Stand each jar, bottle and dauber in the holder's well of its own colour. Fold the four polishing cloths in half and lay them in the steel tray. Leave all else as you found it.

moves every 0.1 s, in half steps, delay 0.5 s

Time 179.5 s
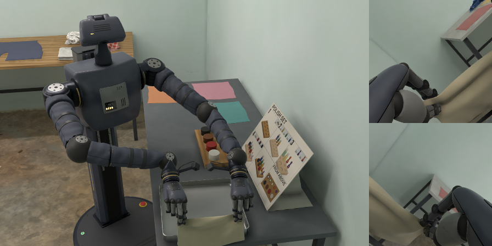C530 R491734490504588454524454415000t511539623i525545624m506553624r490543556l478542551e405682524 L541736496504588454506546588000t517466624i524452625m508453626r490457556l478458551e522697616

R496516531 L493514527
R497516529502500501500e505506504 L498514527502500501500
R496516526e505506504 L498516527
R496518526502500501500e507508505 L496516526502500501500
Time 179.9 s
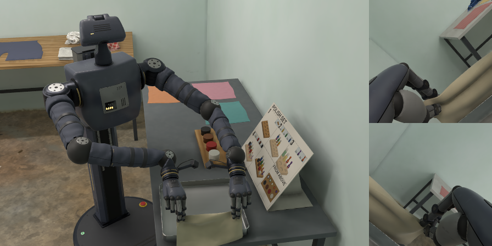C530 R490737497505589455525455414000t511539623i525545624m506553624r490543556l478542551e405684524 L540739502505589454507545589000t517466624i524452625m508453626r490457556l478458551e526697623

R495520528e507508505 L497518525
R496520526502500501500e506512507 L495518524502500501500
R497520525504502500500 L497518525504500501500
R497522525 L497518525
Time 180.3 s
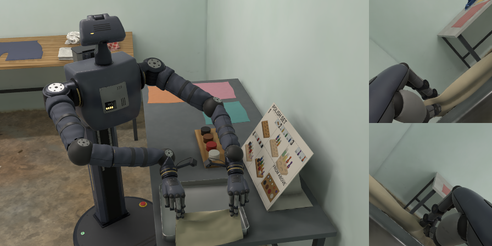C530 R490740503505589455525455414000t511539623i525545624m506553624r490543556l478542551e406686525 L539742508504589455506544589000t517466624i524452625m508453626r490457556l478458551e529698629

R496520526502500501500 L497520525503502499500
R498520527502498501500 L497518525503502499500
R499520525504500501500 L497516525504500501500
R497520525504500500500 L497518525504500501500
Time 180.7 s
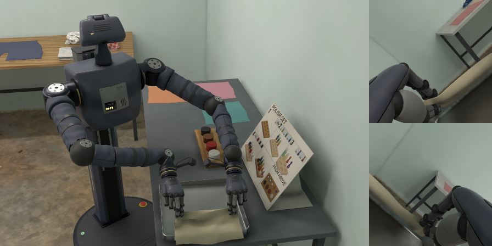C530 R489744509505590456525457413000t511539623i525545624m506553624r490543556l478542551e407689526 L538746513504590457506543590000t517466624i524452625m508453626r490457556l478458551e530699634

R497520525504500500500 L495520524504500500500
R495522524 L497520525504500500500
R497520525504500501500 L497518525504500500500
R496520526506500500500e506510507 L497518525504500500500
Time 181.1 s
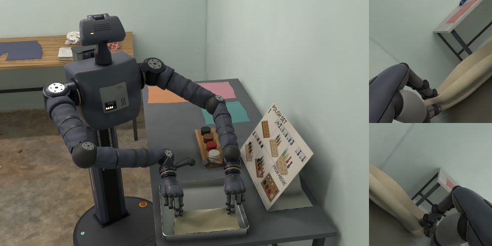C530 R488749514505591458525459412000t511539623i525545624m506553624r490543556l478542551e408692528 L538750518504591458507541591000t517466624i524452625m508453626r490457556l478458551e531700638

R498518527506500500500e506508507 L497516525506500502500
R497516525504500500500e506508507 L497514523506500502500
R496514520504500501500 L497510518504500500500
R497510514504500501500 L499508514504500500500
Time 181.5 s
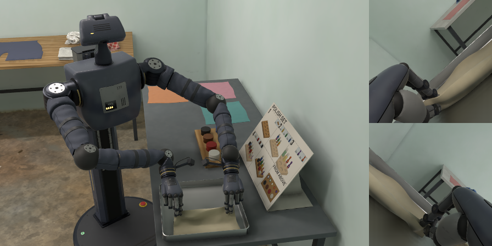C530 R487753520504592461525461411000t511539623i525545624m506553624r490543556l478542551e409695530 L537754524504592461506538592000t517466624i524452625m508453626r490457556l478458551e532701642

R498506510 L499506508
L499502504
hold
hold
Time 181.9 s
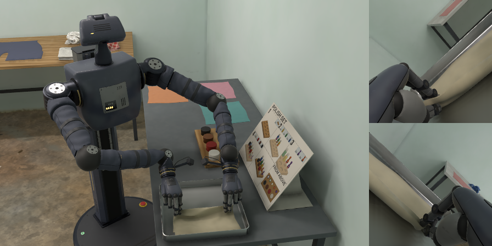C530 R487757525504593464525464410000t511539623i525545624m506553624r490543556l478542551e410697531 L536757529503593465506535593000t517466624i524452625m508453626r490457556l478458551e533701645

hold
R500490500503500499500 L500490500502500501500
R500478500504500500500 L500478500504500500500
R499466497506500500500 L500464500506500500500
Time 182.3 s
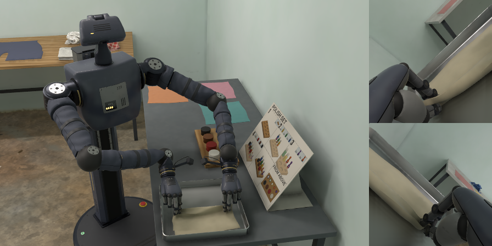C530 R486758527504594465525466409000t511539623i525545624m506553624r490543556l478542551e410697531 L536758530503594466506534594000t517466624i524452625m508453626r490457556l478458551e533701646

R499454497508500501500 L500454500508500501500
R500446500510500502500 L500446500511500500500
R499442502510500502500e495466485 L499442502513500501500
R499440502513500501500e495464485 L499442508513500501500
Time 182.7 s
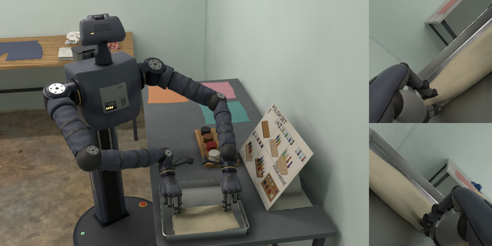C530 R487756527504594467525467409000t511539623i525545624m506553624r490543556l478542551e409696530 L536756530503595468506532594000t517466624i524452625m508453626r490457556l478458551e534700646

R500438506513500501500e494468487 L497442514513502501500e513460501
R498442516513500501500e500476494 L496446522513502501500
R497446525512500503500e500474494 L497448529513500501500
R496450531514500503500 L496456537514500501500
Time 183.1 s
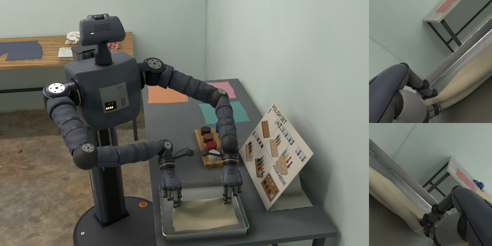C530 R486746527503596473525474407000t511539623i525545624m506553624r490543556l478542551e408691527 L536746531503597475506525597000t517466624i524452625m508453626r490457556l478458551e536694645

R496454537514500501500 L494462543514500503500
R495470545514500501500e511488504 L493476549512500503500
R494484553513500501500e514474503 L494486553513500501500
R492492557513500501500e516458502 L493496555513500501500
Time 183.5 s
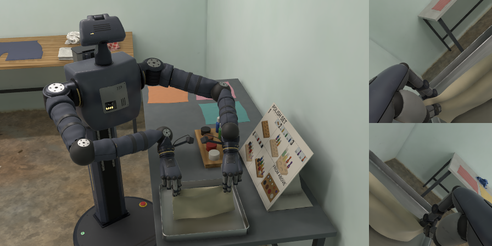C530 R486734531502598483526483405000t511539624i525545624m506553624r490543556l478542551e407685525 L535734535502599483506516598000t517466624i524452625m508453626r490457556l478458551e538687647

R492498557512500503500e519456506 L494500558512500503500
R492500557510500502500e523464511 L494500558510500502500
R493500560510500502500e522466511 L492498557510500502500
R492500559510500502500e523474513 L492500559511500500500
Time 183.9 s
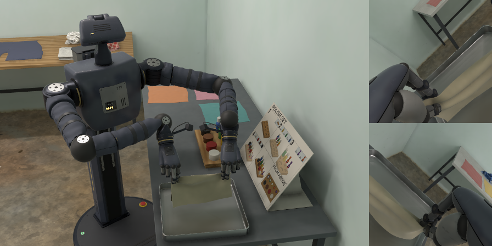C530 R485727540501600493526493404000t511539624i525545624m506553624r490543556l478542551e409681526 L534728546501600493506507600000t517466624i524452625m508453626r490457556l478458551e540682653

R492498557508500501500e523472513 L492500557511500500500
R494498558511500500500e524474516 L493500555510500502500
R492502559510500502500e522490515 L492502557510502502500
R493508555512500503500e518510514 L493508555513502501500
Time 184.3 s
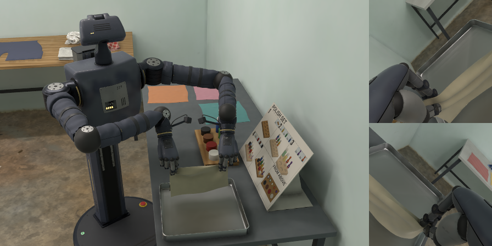C530 R483727553500600500526500403000t511539624i525545624m506553624r490543556l478542551e413672527 L532728559500600500506500600000t517466624i524452625m508453626r490457556l478458551e541680662

R493520551514500501500e512520509 L493520549514500501500
R495526539513500501500 L496526537512500503500
R497530529508500501500 L498530527508500501500
R497526518506500500500 L499526519506500500500
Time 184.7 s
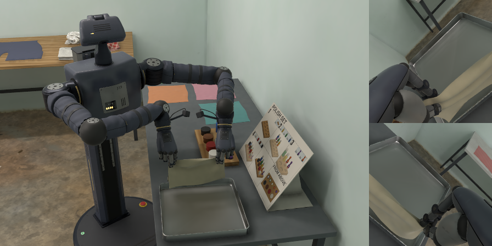C530 R481726566500600507526507404000t511539624i525545624m506553624r490543556l478542551e418668531 L531728571500600507506493600000t517466624i524452625m508453626r490457556l478458551e541678671

R497516512504500500500 L497516512504500500500
R498508506 L498508506
R499502502502500501500 L497502501502500501500
hold
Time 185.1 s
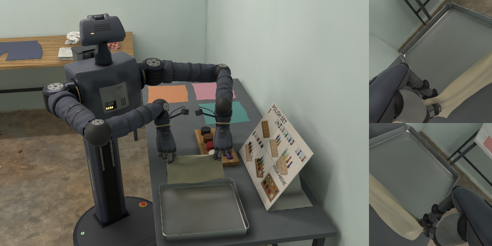C530 R480732575498599515525515404000t511539624i525545624m506553624r490543556l478542551e421672533 L530733580499599515506485599000t517466624i524452625m508453626r490457556l478458551e540678676

hold
L500500500
hold
hold
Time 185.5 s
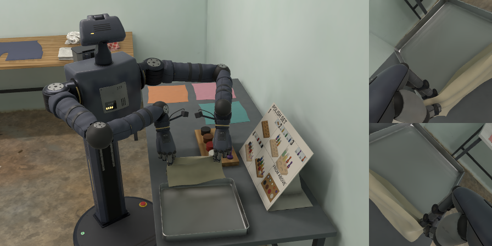C530 R480734577498598518525517405000t511539624i525545624m506553624r490543556l478542551e421674533 L529736582498598517506483598000t517466624i524452625m508453626r490457556l478458551e540678676

hold
hold
hold
hold
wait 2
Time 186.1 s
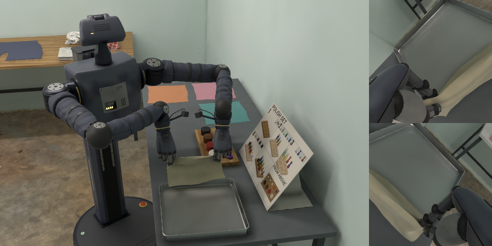C530 R480734577498598518525518405000t511539624i525545624m506553624r490543556l478542551e421674533 L529736582498598518506483598000t517466624i524452625m508453626r490457556l478458551e540678676

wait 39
R499496502 L499496502
R498492506 L500492506
R498488510 L500486511
R499486514 L499484514
R497486518498500499500 L498486521
R497488523 L497488523
R497494523 L496494520
R497500518 L497500518
R497504512 L499504514
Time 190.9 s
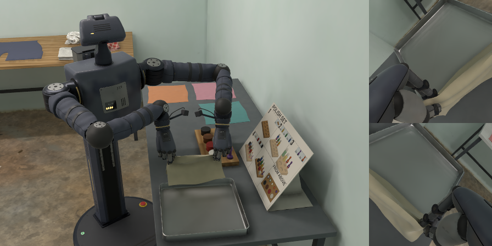C530 R480732578498598518525518405000t511539624i525545624m506553624r490543556l478542551e422674534 L529734583498598518506483598000t517466624i524452625m508453626r490457556l478458551e539677678

R499504508 L499504508
L499504504
R499502502
L500500500
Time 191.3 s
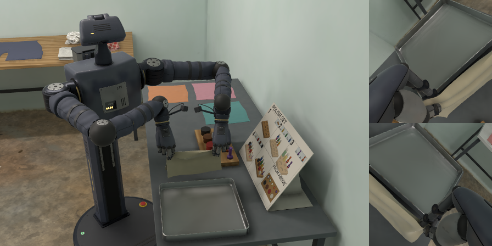C530 R479730583499599517525517405000t511539624i525545624m506553624r490543556l478542551e424673536 L529732588498598517506483598000t517466624i524452625m508453626r490457556l478458551e539676683

hold
hold
hold
L500500500498500499500
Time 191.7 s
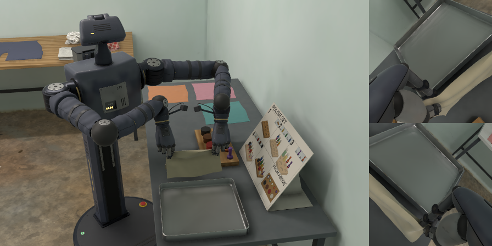C530 R479731584499599517525517405000t511539624i525545624m506553624r490543556l478542551e425674537 L528733590498598518506483598000t517466624i524452625m508453626r490457556l478458551e538676684

hold
hold
hold
hold
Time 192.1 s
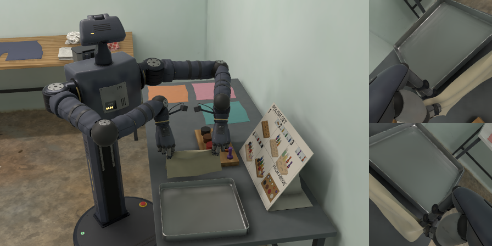C530 R479731584499599517525517405000t511539624i525545624m506553624r490543556l478542551e425674537 L528733590498598518506483598000t517466624i524452625m508453626r490457556l478458551e538676684

hold
hold
hold
hold
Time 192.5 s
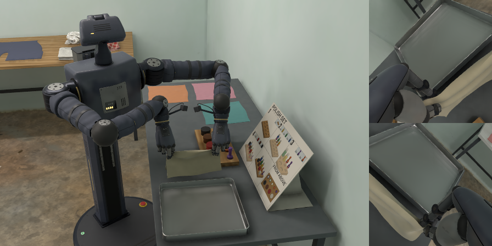C530 R479731584499599517525517405000t511539624i525545624m506553624r490543556l478542551e425674537 L529733589499599517506483598000t517466624i524452625m508453626r490457556l478458551e538676684

hold
hold
hold
hold
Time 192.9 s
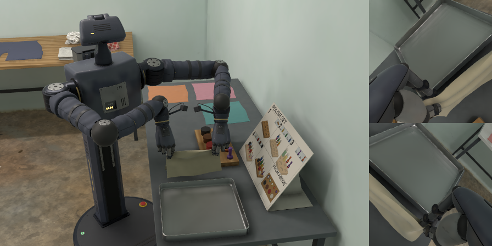C530 R479731584499599517525517405000t511539624i525545624m506553624r490543556l478542551e425674537 L529733589498599517506483598000t517466624i524452625m508453626r490457556l478458551e538676684

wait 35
R500502496 L500502496
R502506490 L499506491
R502512484 L501510486
R502514479 L501512481
R501514475502498501500 L501512475
R503512471 L502512473500498500500
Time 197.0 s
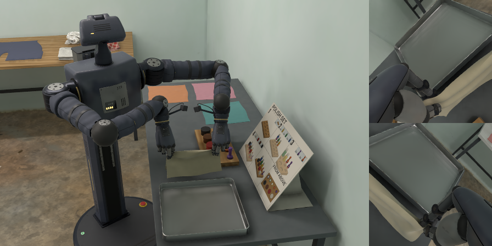C530 R479731584499599517525517405000t511539624i525545624m506553624r490543556l478542551e425674537 L529733589499599517506483598000t517466624i524452625m508453626r490457556l478458551e538676684

R504510467503500499500 L503508471502498501500
R504508469504500500500 L504506469
R503506467504500500500 L504504469504500500500
R503506467504500500500 L504506469
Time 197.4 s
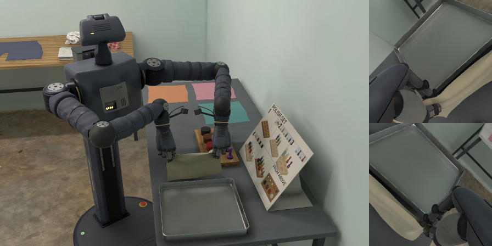C530 R480734580498598518526517405000t511539624i525545624m506553624r490543556l478542551e422675534 L529735585498599517506483598000t517466624i524452625m508453626r490457556l478458551e539678680

R503506467506500500500e480498486 L502506468504500500500
R504506469506500500500e480496486 L504506469506500500500
R504508467506500500500 L504506469506500500500
R504510467506500500500 L504506469506500500500
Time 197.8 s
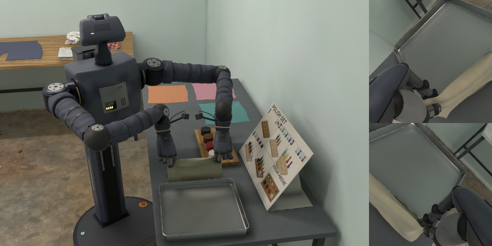C530 R481736573498598520526520406000t511539624i525545624m506553624r490543556l478542551e418676531 L530737579498598519505481598000t517466624i524452625m508453626r490457556l478458551e540680673

R504512469506500500500 L503508471506500500500
R503516471508500501500 L503512471506500500500e499498454
R503518471508500501500 L503514471509500499500
R502518473508500501500 L502516473509500499500
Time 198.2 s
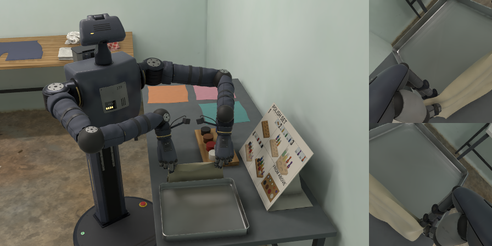C530 R482737566498597524526524407000t511539624i525545624m506553624r490543556l478542551e413676528 L531738572497597523505477597000t517466624i524452625m508453626r490457556l478458551e541681664

R502520473509500499500 L501518475508500501500
R501522475509500499500 L503520475508500501500
R503522475508502501500 L503522475509500499500
R503522475508500501500 L503522477509500499500
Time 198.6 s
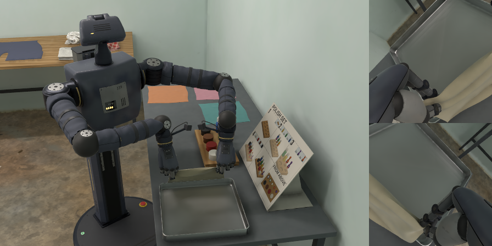C530 R482740560497595530526530408000t511539624i525545624m506553624r490543556l478542551e410678526 L531741566497596528505472596000t517466624i524452625m508453626r490457556l478458551e540682655

R503522475508500501500 L503522477508500501500
R503522475506500500500 L503522477508500501500
R503524477506500500500 L502522479506500500500
R502526479509500499500 L502524479506500500500
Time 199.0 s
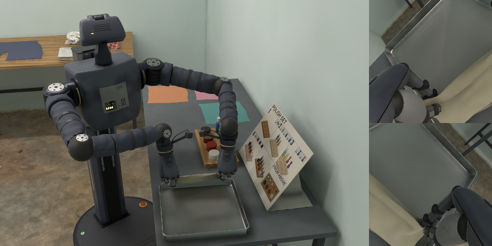C530 R483745555496593536525536410000t511539624i525545624m506553624r490543556l478542551e406682524 L532745561496594535506465594000t517466624i524452625m508453626r490457556l478458551e539683646

R502526479509500499500 L502524479509500499500
R503526477506500500500e496510500 L502524479509500499500
R501524477506500500500e498504499 L502524479506500500500
R503520477506500500500e497510501 L502522479506500500500
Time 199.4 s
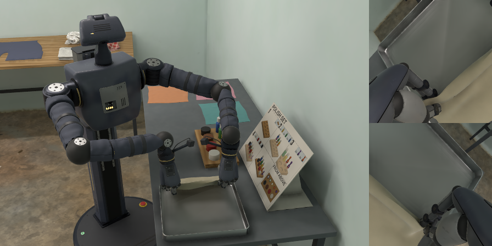C530 R484750550495591541525541412000t511539624i525545624m506553624r490543556l478542551e404685524 L533750557496591540506460591000t517466624i524452625m508453626r490457556l478458551e536685638

R503516477504500500500e497510501 L504518480506502500500
R502514479504500500500 L503512482
R500510483 L501508486503500499500
R502506490502502501500 L500504489
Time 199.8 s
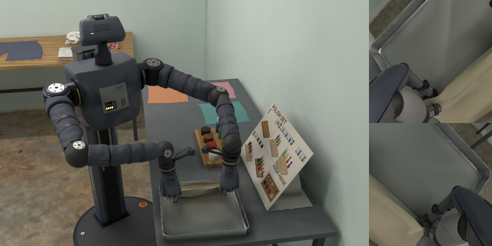C530 R484755545495588547525546415000t511539624i525545624m506553624r490543556l478542551e403687524 L533755552495589546506455589000t517466624i524452625m508453626r490457556l478458551e533688629

hold
R500500500500500500500 L500500500500500500500
L500500500
hold
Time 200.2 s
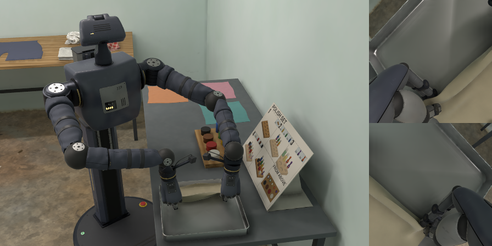C530 R485758541495587550525549417000t511539624i525545624m506553624r490543556l478542551e402689524 L534758549495587549507451587000t517466624i524452625m508453626r490457556l478458551e529689623

hold
hold
R499500497 L499500497
R500498494 L500500494
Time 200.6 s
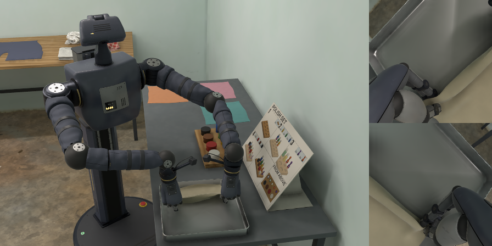C530 R485759541495587550525549417000t511539624i525545624m506553624r490543556l478542551e402689524 L534758548495587549507451587000t517466624i524452625m508453626r490457556l478458551e528689622

R501498487 L501500487502500501500
R500498485 L501500486
R499500487 L499500487
R499500491 L499498491
hold
R500498500
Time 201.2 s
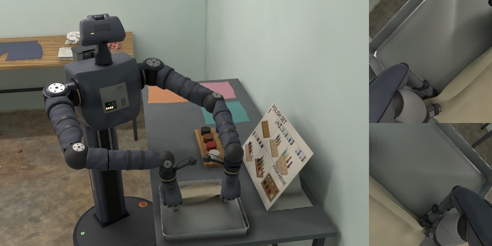C530 R485758540495587550525549417000t511539624i525545624m506553624r490543556l478542551e402689524 L534759547495587549507451587000t517466624i524452625m508453626r490457556l478458551e527689620

hold
R500500500
hold
hold
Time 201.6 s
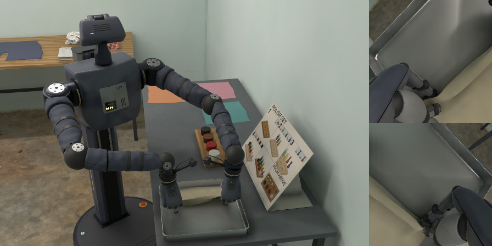C530 R485758537495587550525549417000t511539624i525545624m506553624r490543556l478542551e402689524 L534758544495587550507450587000t517466624i524452625m508453626r490457556l478458551e526689617

L500502500
hold
hold
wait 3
R500498500497500501500t505514494i497496498m500496497r500500501l500500501 L500498500499500502500t500481493i498506497m498506495r500500501l501501501
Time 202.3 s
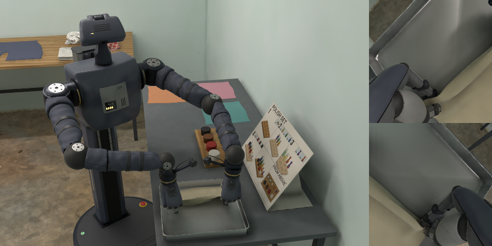C530 R485758537495587550525549417000t511539624i525545624m506553624r490543556l478542551e402689524 L534759544495587550507451587000t517466624i524452625m508453626r490457556l478458551e525689617

Rt504502498i499508501m500505500r499500503l501499503 L500498500497500501500t499494497i500492501m499494498r500503503l501502503
R500498500496500500500t504489500i501518502m500513501r500498508l501498507 L502498501496500500500t498506500i500484501m499482500r500503506l501503506
R500498500t504486502i500522501m500514502r500498505l500498505 L500498500496500499500t498511501i500482501m499481500r500501505l500501505
R501496498496500499500t502485502i500518500m500511501r500499502 L500498500496500499500t499512501i500486499m499484500r500500504l500501503
R501498498496500499500t500493501i499508500m500504501r500500502l500500502 L500496500496500500500i500494499m499494500l500500502
R501498498496500500500t500498500m500501500 L500496500496500500500t500502500r500500502
R500498500496500500500 L500498500496500500500r500500502l500500502
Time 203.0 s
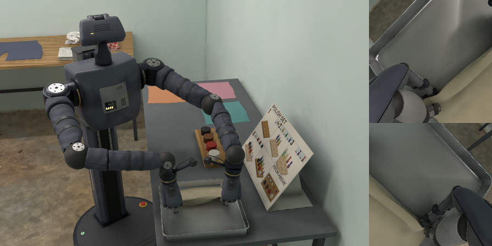C530 R485758537495587549524548416000t512540622i524549625m506556624r490542558l478541553e402689524 L534758544494587549507452587001t517463623i524447626m507448625r490459558l479460553e526689618

Rr500500502l501500501 L500498500496500500500r500500502
R500498500496500499500 Lr500500502
Rr500499501 Ll501500501
hold
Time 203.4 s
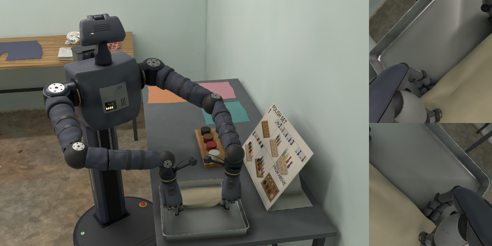C530 R485758537495589546525546415030t515525624i524569625m506569626r490541563l478539558e402688524 L534758544495589546507454589029t515475624i524431625m506431625r490460563l478461557e527689620

hold
R500498489 L503498488498500499500
R501494481497502501500 L504494480496500499500
R501484477492502499500 L503480475491500496500
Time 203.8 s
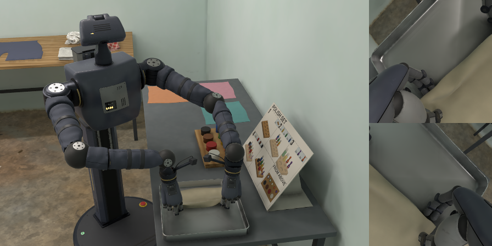C530 R485758537495590543525543413029t515525624i524569626m506569625r490541566l479539559e402688524 L534758544495590544507456590029t515475624i524431625m506431625r490460566l478461559e528689621

R502470479487500499500 L502466479484500496500
R501456487484500498500 L501448492482500497500e524478531
R501446496481500499500t500496500i500504500m500504500 L499438502481500499500t500504500i500496500m500496500e530474544
R500440500481500499500t500493500i500507500m500507500 L501432509479498498500t500507500i500493500m500493500e532476549
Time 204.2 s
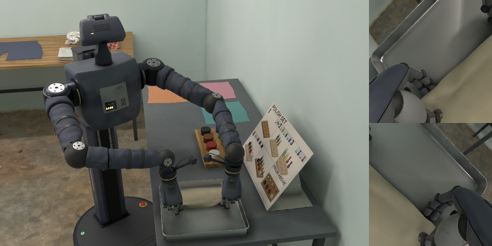C530 R485757535495590543525543413029t515525624i524569626m506569625r490540566l479539559e402687524 L535757543495590543507457590029t515475624i524431625m506431625r490460566l479461560e527689619

R503440503481498499500t500494500 L502434512478496500500e530480555
R505442509481494499500 L507438520479492498500
R512444513482490497500e512462503 L510442530481488499500
R516446519482488497500e516460504 L513448542482486497500
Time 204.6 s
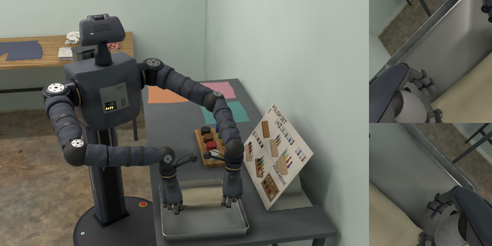C530 R486750531497594534524534409029t515525624i524569626m506569625r490540566l479539559e402682522 L535749539497594533506467594029t515475624i524431625m506431625r490460566l479461560e531685625

R519448523482486497500e519462507 L516452547484484498500e522484575
R522450526484482498500 L517458550484480496500e516486573
R525450525484480496500 L518456548484480496500e512480574
R520462525486482497500 L514468546488482497500
